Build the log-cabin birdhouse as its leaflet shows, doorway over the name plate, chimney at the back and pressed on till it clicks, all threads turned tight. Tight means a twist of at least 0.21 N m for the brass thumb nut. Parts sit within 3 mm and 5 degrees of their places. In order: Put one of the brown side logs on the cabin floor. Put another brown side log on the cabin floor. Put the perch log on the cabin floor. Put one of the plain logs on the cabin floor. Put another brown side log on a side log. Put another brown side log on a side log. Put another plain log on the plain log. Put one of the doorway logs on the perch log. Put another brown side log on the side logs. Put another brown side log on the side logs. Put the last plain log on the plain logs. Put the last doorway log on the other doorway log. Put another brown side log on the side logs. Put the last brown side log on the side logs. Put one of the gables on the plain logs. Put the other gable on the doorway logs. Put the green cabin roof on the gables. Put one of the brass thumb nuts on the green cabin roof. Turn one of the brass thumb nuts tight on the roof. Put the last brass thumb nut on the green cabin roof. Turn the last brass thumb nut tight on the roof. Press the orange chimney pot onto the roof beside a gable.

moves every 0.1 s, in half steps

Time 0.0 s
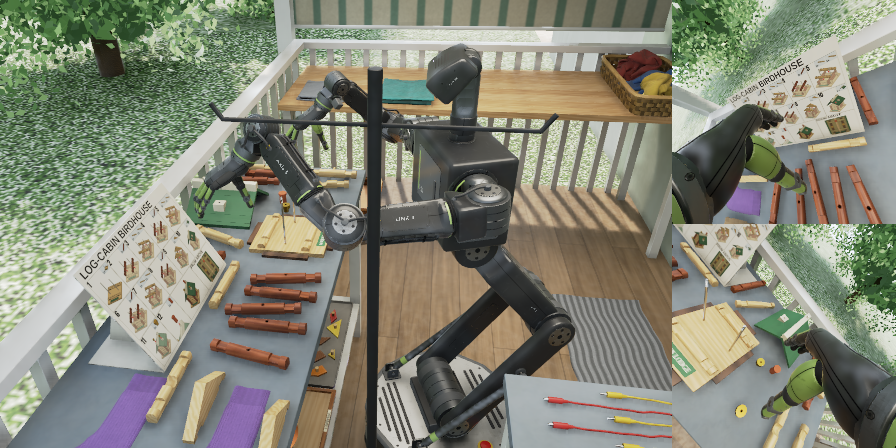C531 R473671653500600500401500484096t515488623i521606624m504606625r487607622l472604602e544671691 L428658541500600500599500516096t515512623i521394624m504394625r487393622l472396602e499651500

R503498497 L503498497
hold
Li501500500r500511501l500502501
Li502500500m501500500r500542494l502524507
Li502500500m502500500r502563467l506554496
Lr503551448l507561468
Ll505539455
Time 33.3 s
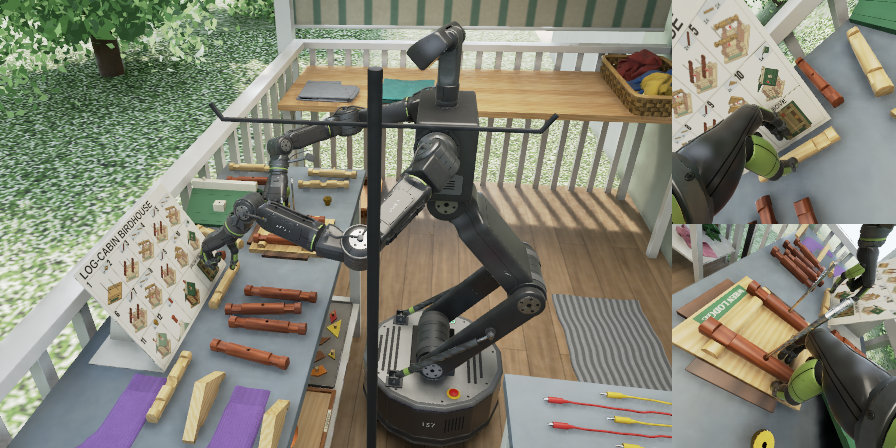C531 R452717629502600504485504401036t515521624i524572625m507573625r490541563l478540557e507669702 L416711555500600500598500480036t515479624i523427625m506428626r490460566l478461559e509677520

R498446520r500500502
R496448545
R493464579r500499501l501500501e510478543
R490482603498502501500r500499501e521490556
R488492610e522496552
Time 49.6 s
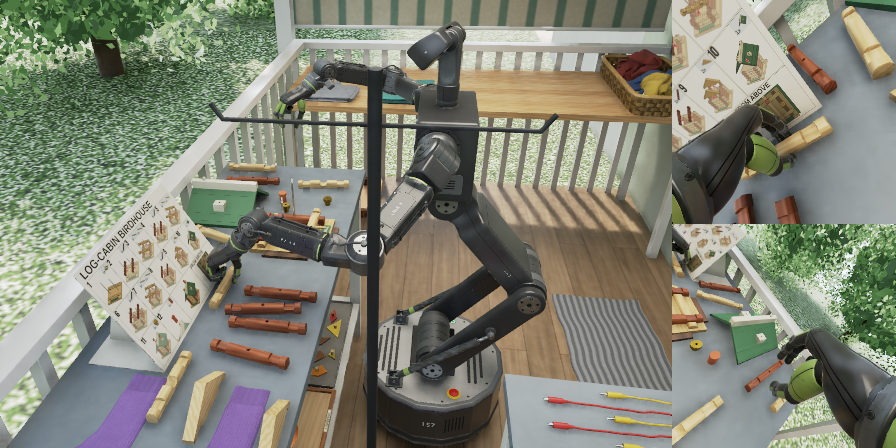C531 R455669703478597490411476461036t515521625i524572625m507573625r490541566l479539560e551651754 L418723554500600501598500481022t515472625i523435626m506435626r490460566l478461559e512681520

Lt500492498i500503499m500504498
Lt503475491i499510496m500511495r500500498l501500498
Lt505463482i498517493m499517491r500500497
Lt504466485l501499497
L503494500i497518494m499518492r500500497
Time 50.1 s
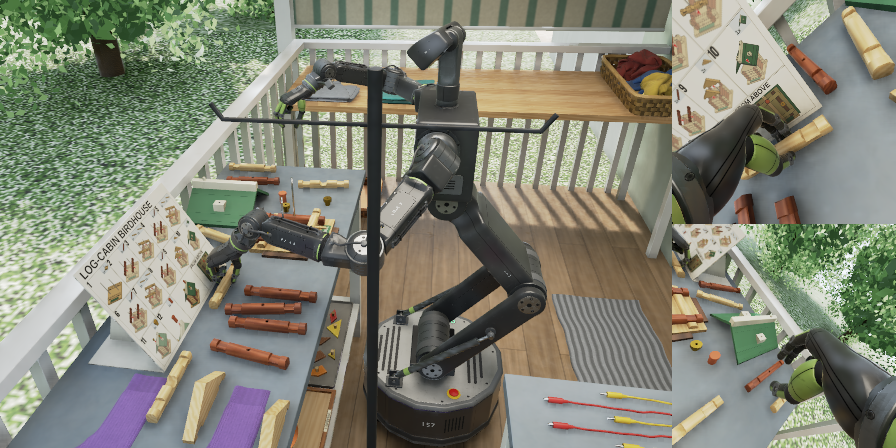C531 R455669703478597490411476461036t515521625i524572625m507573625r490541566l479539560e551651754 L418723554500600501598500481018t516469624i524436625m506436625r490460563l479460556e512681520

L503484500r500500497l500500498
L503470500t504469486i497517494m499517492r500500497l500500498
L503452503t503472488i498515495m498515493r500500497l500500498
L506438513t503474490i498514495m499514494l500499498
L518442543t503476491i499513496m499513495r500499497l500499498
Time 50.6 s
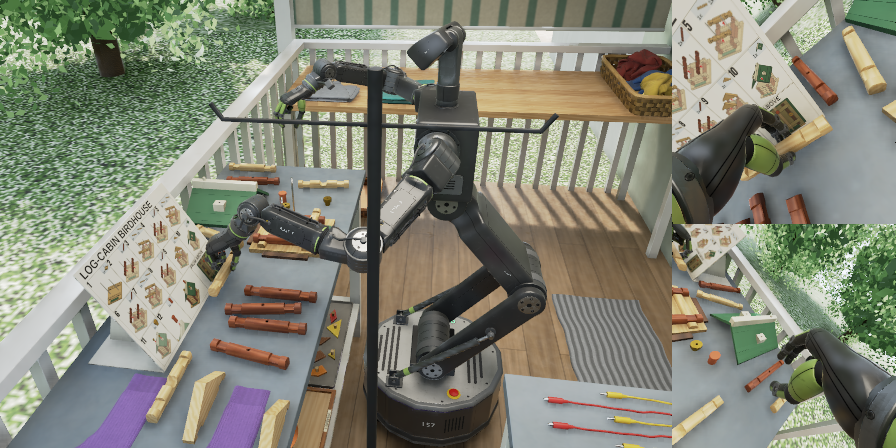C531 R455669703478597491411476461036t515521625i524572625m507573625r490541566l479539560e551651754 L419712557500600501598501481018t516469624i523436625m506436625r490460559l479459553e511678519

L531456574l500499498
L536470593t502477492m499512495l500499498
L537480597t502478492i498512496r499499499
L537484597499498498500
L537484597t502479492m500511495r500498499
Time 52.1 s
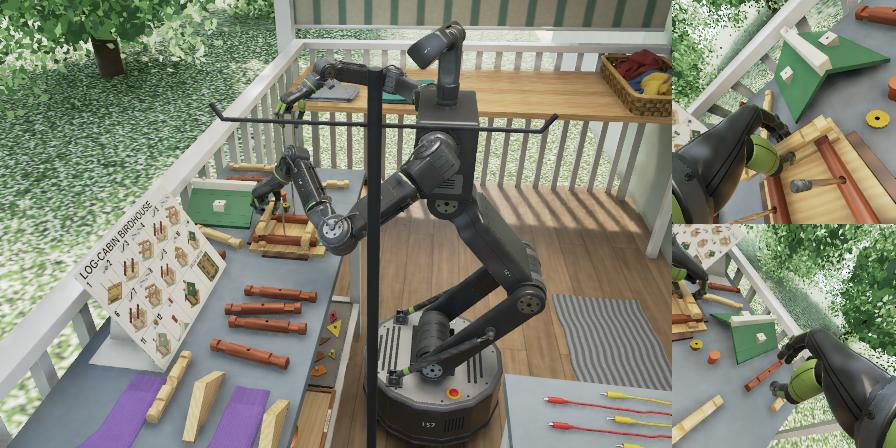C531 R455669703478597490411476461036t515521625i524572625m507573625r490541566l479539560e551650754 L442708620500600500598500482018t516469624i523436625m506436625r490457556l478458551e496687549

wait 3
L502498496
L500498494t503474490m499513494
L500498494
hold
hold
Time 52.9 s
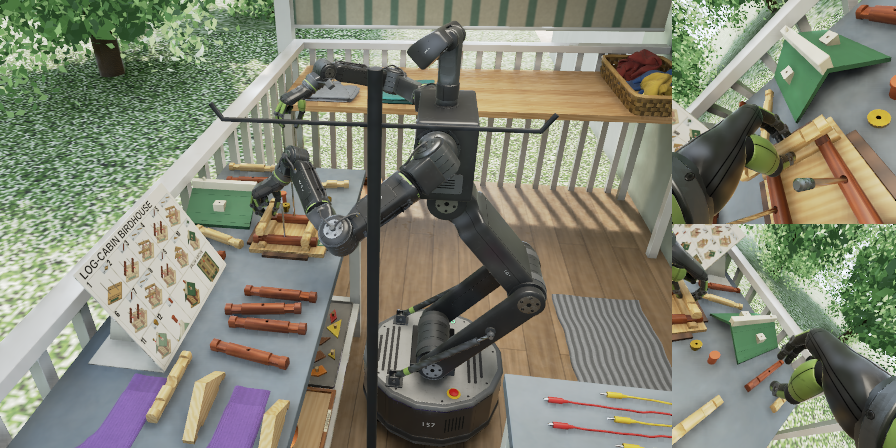C531 R455669703478597490411476461036t515521625i524572625m507573625r490541566l479539560e551650754 L442708619500600500598500482018t516469624i523436625m505436625r490457556l478458551e496687548

hold
L504500499504502499500
L504500499507504496500
L503500497506502498500
L503502497
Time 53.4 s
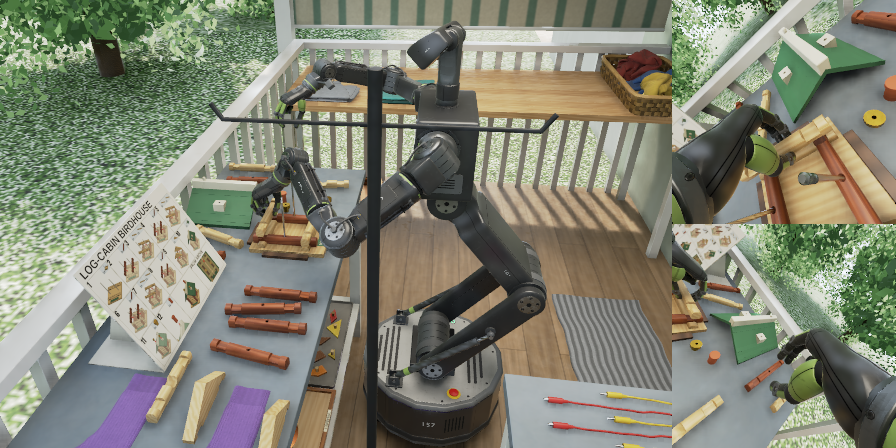C531 R455669703478597490411476461036t515521625i524572625m507573625r490541566l479539560e551650754 L442709619502600504598499480018t516469624i523436625m505436625r490457556l478458551e497688547

L502512499
L502524499
L502526499
L502520499
L502514499496500501500
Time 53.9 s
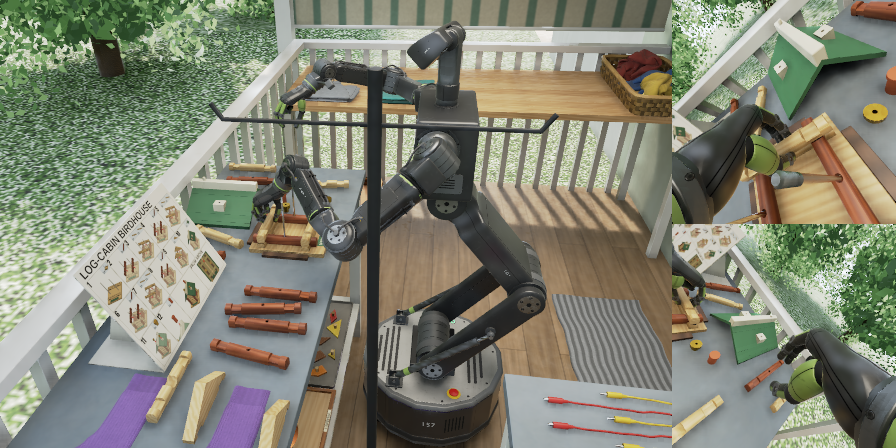C531 R455669703478597490411476461036t515521625i524572625m507573625r490541566l479539560e551650754 L442715619502600504598499480018t516469624i523436625m505436625r490457556l478458551e499690547

L503508500491500502500
L503504500
L502500499497500500500
hold
hold
Lt501486496i499507498m500507498
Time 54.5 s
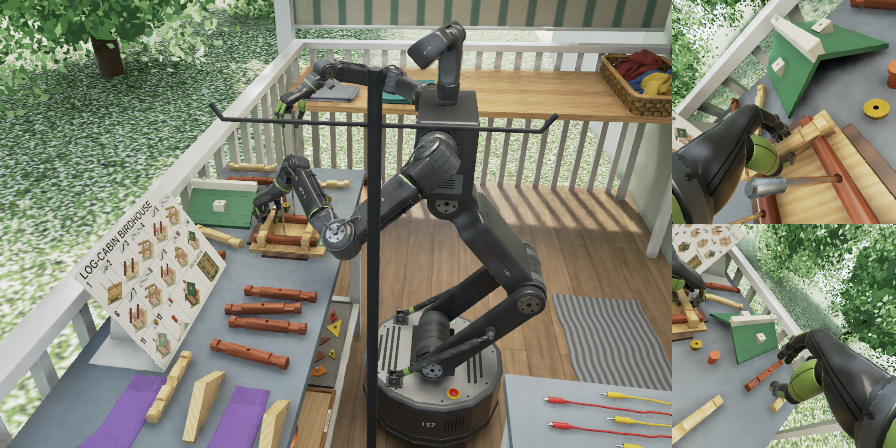C531 R455669703477597490411476461036t515521625i524572625m507573625r490541566l479539560e551650754 L442716620501600500598499480018t516469624i523436625m505436625r490457556l478458551e498690548

Lt500499500i500500501m500501500
Lt500502500i500498500m500498500
Lt500504500i500496500m500496500
Lt500508499i500492499m500492499r500501502l500501501
L502498499t500508500i500492500m500493500r501503503l501503503
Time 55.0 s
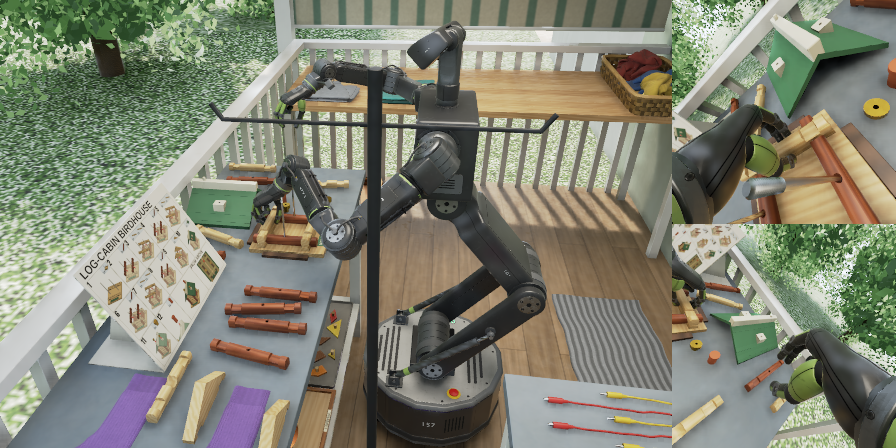C531 R455669703478597490411476461036t515521625i524572625m507573625r490541566l479539560e551650754 L442716619501600500598499480028t515474624i523431625m505432625r490458556l478458551e498690548

Lt500505500i500496500m501496500r500502506l500501504
Lr500501504l500501503
L502490499l500499504
L502476499t500499500r500500502l501501504
L502456499501502502500r500500502l501501504
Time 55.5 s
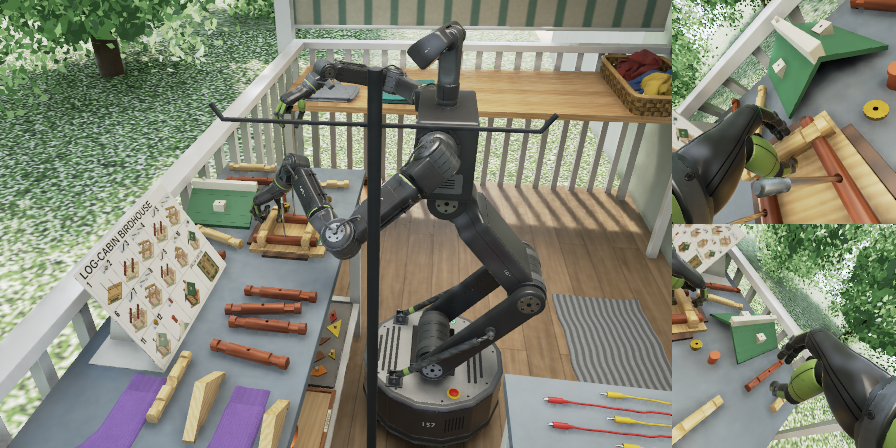C531 R455669703478597490411476461036t515521625i524572625m507573625r490541566l479539560e551650754 L442714620501600500598499480037t515479624i523427625m506428625r490460562l478460557e498689548

L502436499501506502500r500500502e480468498
L503418497500514500500r500500502
L502402496500526500500r500500502
L501400489500534500500r500500502
L502408477500536500500
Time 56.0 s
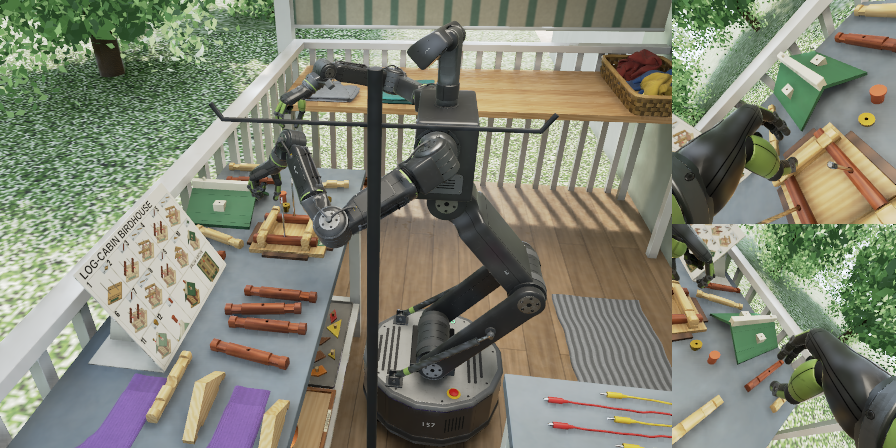C531 R455669703477597490411476461036t515521625i524572625m507573625r490541566l479539560e551651754 L442692619500600500593499463036t515479624i523427625m506428625r490460565l479461560e492679547

L503426461500536500500
L505452441500536500500
L505480428502538499500
L507504424502538499500
L508520428500536500500
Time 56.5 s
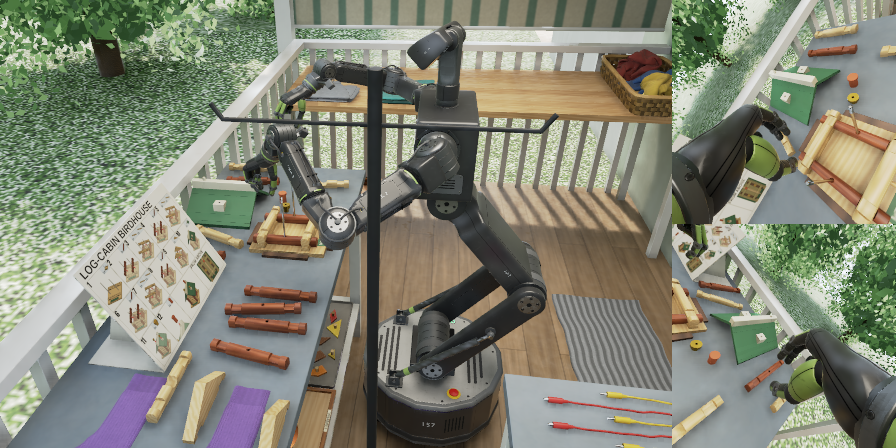C531 R455669703477597490411475461036t515521625i524572625m507573625r490541566l479539560e551651754 L443682603500600500574500433036t515479624i523427625m506428625r490460566l479461560e497674534

L506526432500538500500
L506528435500538500500
L506528435500538500500
L506528435500536500500
L506528435500536500500
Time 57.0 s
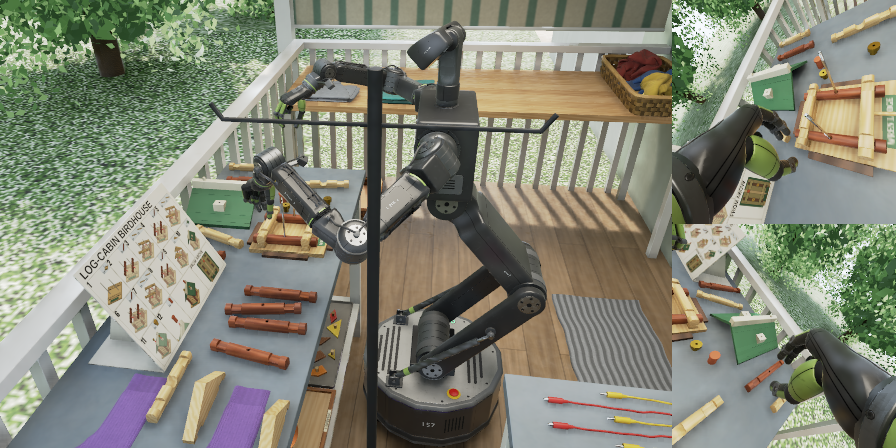C531 R455669703478597490411476461036t515521625i524572625m507573625r490541566l479539560e551651754 L445690585500600500546500411036t515479624i523427625m506428625r490460566l479461560e506675522

L506530435500538500500
L506530432500538500500
L506530430500538500500
L506532427500538500500
L507534424500538500500
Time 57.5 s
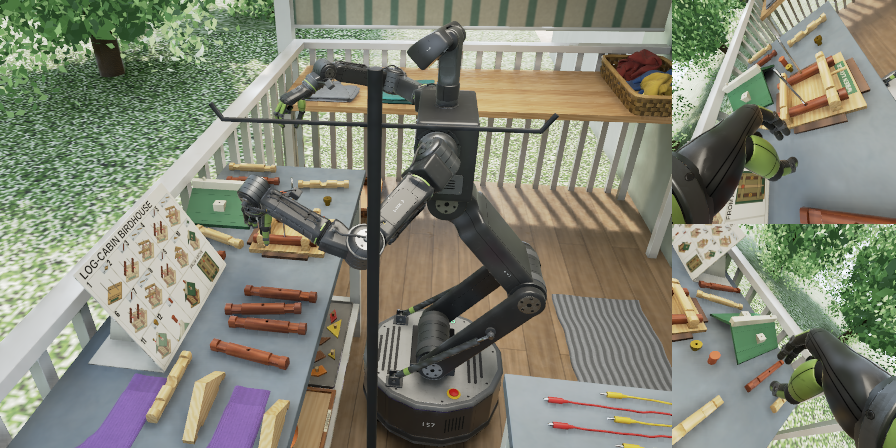C531 R455669703478597490411476461036t515521625i524572625m507573625r490541566l479539560e551651754 L446699566500600501511501401036t515479624i523427625m506428625r490460566l479461560e511675517

L507538415499538498500
L509538414499534498500
L509536417500530500500
L506532427498522501500
L505524444498512501500
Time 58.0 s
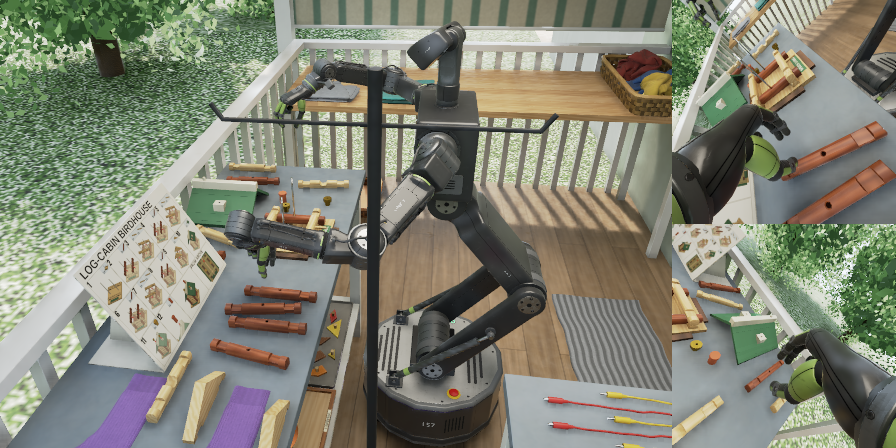C531 R455669703478597490411476461036t515521625i524572625m507573625r490541566l479539560e551651754 L447709544500600501482501402036t515479624i523427625m506428625r490460566l479461560e512674516

L504514465498506501500
L504506486
hold
L501496502
hold
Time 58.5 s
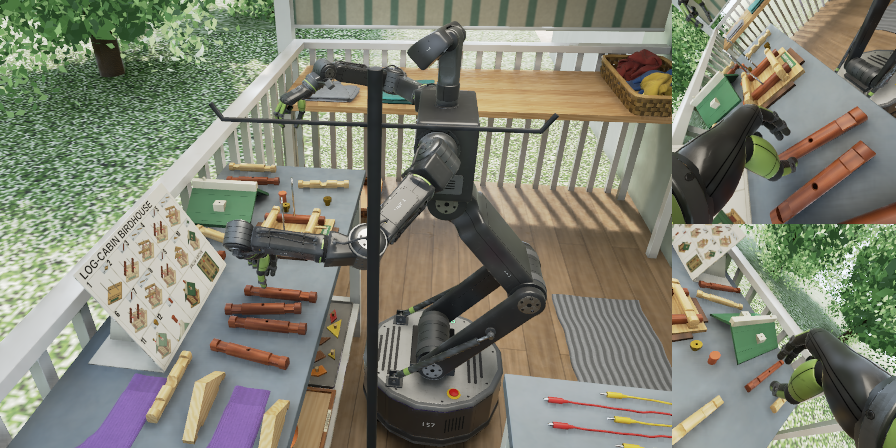C531 R455669703478597490411476461036t515521625i524572625m507573625r490541566l479539560e551651754 L448711539500600501479500402036t515479624i523427625m506428625r490460566l479461560e512674516

L500506503
L498524507500502500500
L499538508
L501542504
L503538500
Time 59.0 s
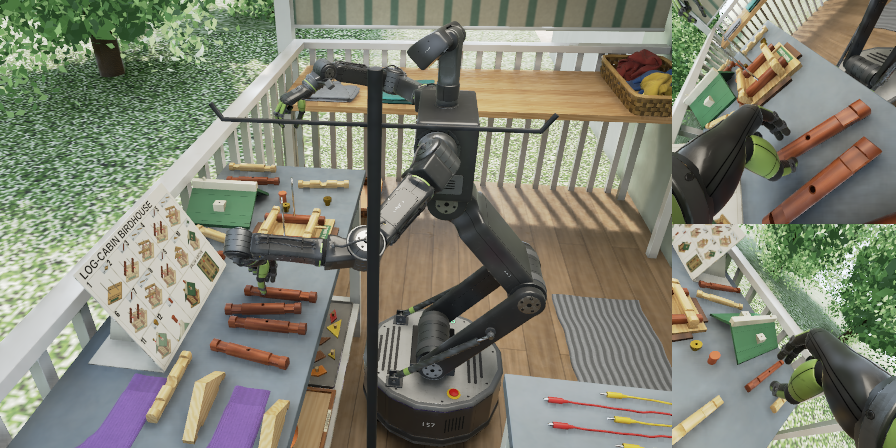C531 R455669703478597490411476461036t515521625i524572625m507573625r490541566l479539560e551651754 L447720540500600501479501402036t515479624i523427625m506428625r490460566l479461560e512677518

L503528500
L503516500
hold
hold
hold
hold
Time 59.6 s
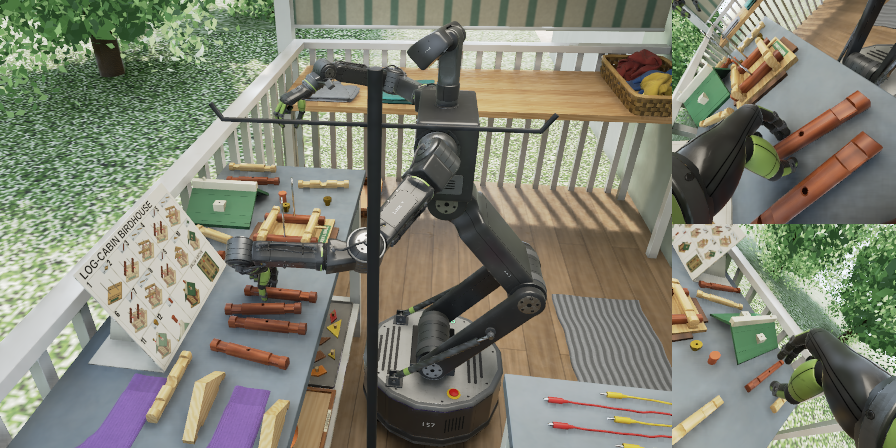C531 R455669703478597490411476461036t515521625i524572625m507573625r490541566l479539560e551651754 L447724540500600501479501402036t515479624i523427625m506428625r490460566l479461560e512678518

hold
L503498503
hold
L501496502
hold
hold
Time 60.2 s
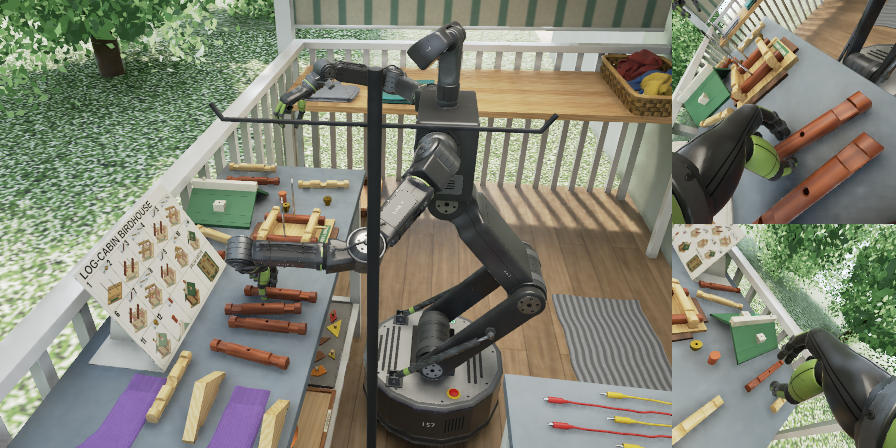C531 R455669703478597490411476461036t515521625i524572625m507573625r490541566l479539560e551651754 L447723540500600501479500402036t515479624i523427625m506428625r490460566l479461560e512678518

Lt500495500i500505500m500506500
Lt500497500i500502500m500502500
Lt501483496i500508498m500508497r500500498l500499498
Lt500497500i500504500m500505500r500499500l501500500
Lt499499501m500504501r500500501l500500501
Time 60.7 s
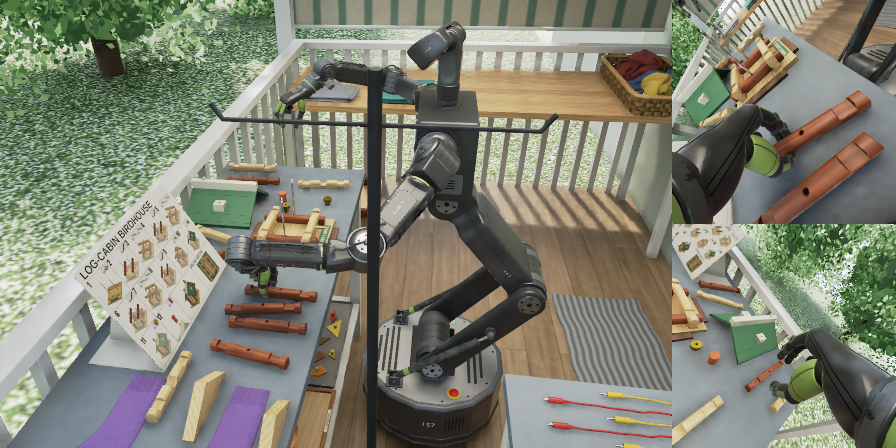C531 R455669703478597490411476461036t515521625i524572625m507573625r490541566l479539560e551651754 L447723540500600501479501402022t516471623i523433625m507434625r490460565l479461559e512678518

Lt500496500i500501500m500502500r500500501l500500501
L503498500t502476492i499509497m499508496r500500497l500500498
Lt505462482i498517494m499515492r500500497
Lt505463481i498518493m499517491r500500497l501500497
Lt505463480i497521492m499521490r500500497l501499497
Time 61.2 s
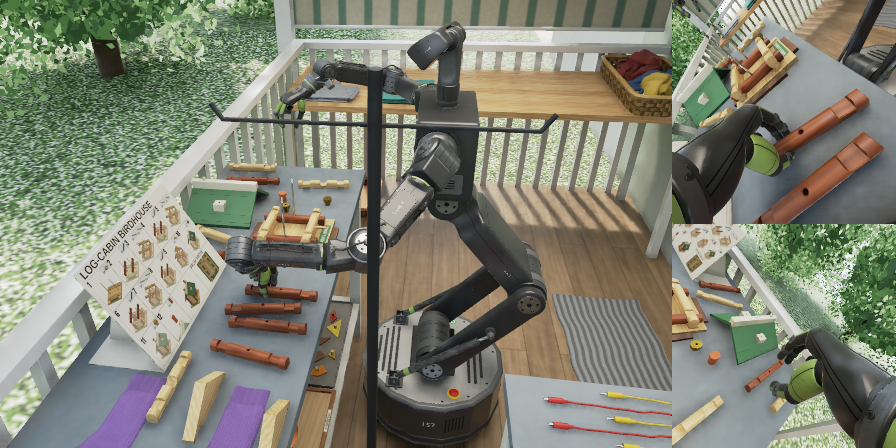C531 R455669703478597490411476461036t515521625i524572625m507573625r490541566l479539560e551651754 L447723540500600501479501402017t516467623i523434625m506434624r490460563l479461557e512678518

L501496502t505463481i497522492
L501484502r500500497l500500498
L503468500m499520491r500500497l500500498
L503450503t504464481i498521492l500500498
L502434512t504465483i498520493m500518492r500499497l500499498
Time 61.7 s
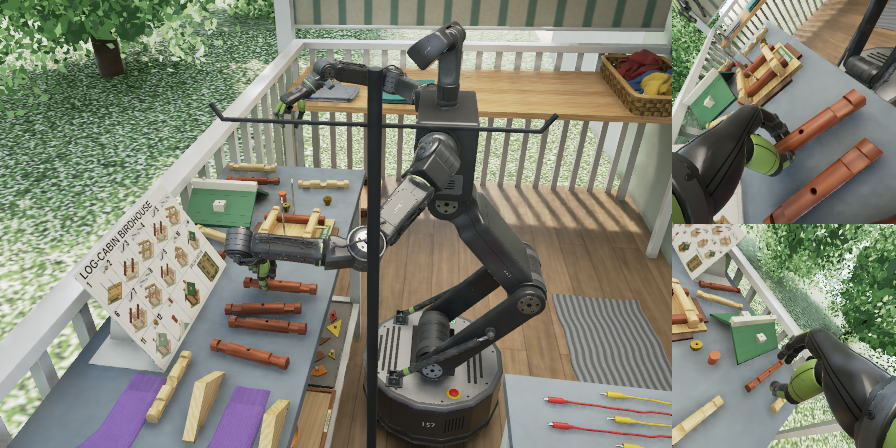C531 R455669703478597491411476461036t515521625i524572625m507573625r490541566l479539560e551651754 L447716541500600500479500402017t516467623i522434625m505435624r490460559l479460553e512676517

L501424536t504467483i499519493l500499498e489478499
L502424561t503467484m500517492e485480504
L502430577500498500500t503468485i498518494m499517493r500499499l500499499
L503434584t503469486i497517495l500499499
L501434585502498499500t503470486m499516493r499499499
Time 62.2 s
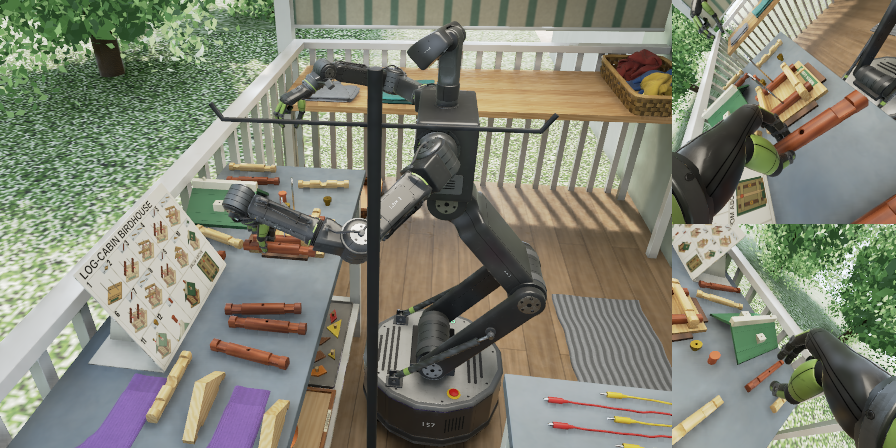C531 R455669703478597490411476461036t515521625i524572625m507573625r490541566l479539560e551651754 L447696559500600500480500402018t516468623i523434625m507435625r490458556l478458551e507672519

L501436585t502471487i499517495r499499499e470476523
L502438587500498500500i499516494m499515493
L501438585t502473489i498515495m499515494r500499500
L502438587t502474489i498514495m499514494
L501440585500498500500
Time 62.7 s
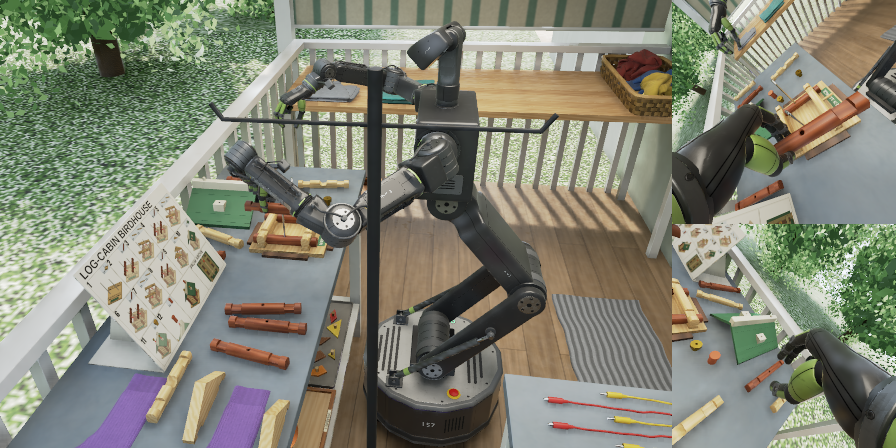C531 R455669703478597491411476461036t515521625i524572625m507573625r490541566l479539560e551651754 L447680583500600500481500402018t516468623i523435625m507435625r490457556l478458551e498667529

L501450582t502474489
L502464577
L502488558t503473488
L501508536
L503510516t503472488i498514495m499515493
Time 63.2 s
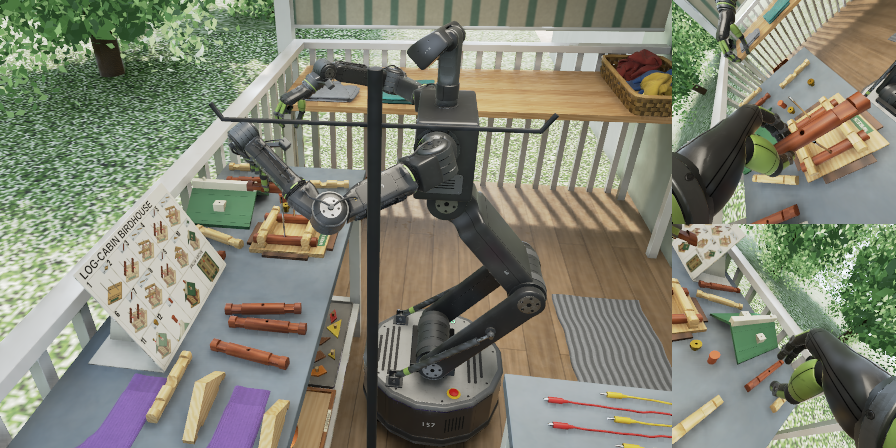C531 R455669703478597490411476461036t515521625i524572625m507573625r490541566l479539560e551651754 L447675599500600500481500402018t516468623i524435625m507435625r490457556l478458551e491665539

Lt503471487i498515495
hold
Lt503470487m499516493
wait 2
L502500499
L502500496
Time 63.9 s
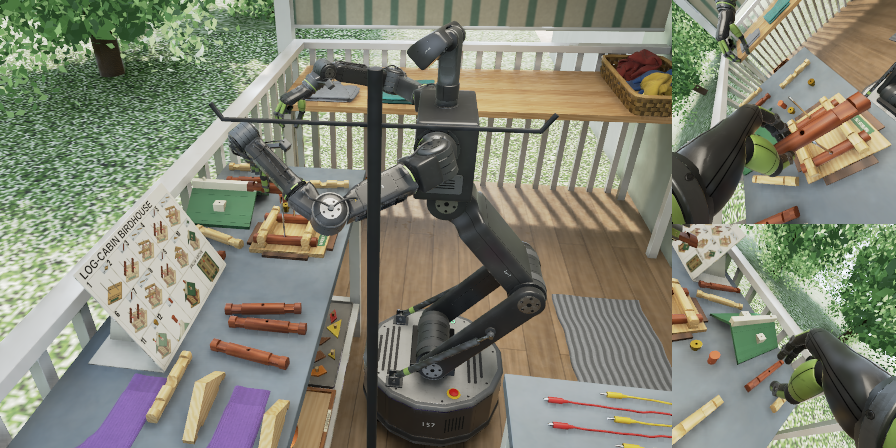C531 R455669703478597490411476461036t515521625i524572625m507573625r490541566l479539560e551651754 L447676599500600500482500402018t516468623i524435625m507435625r490457556l478458551e491665539

hold
hold
hold
L500502500502500496500
L499506498502500493500
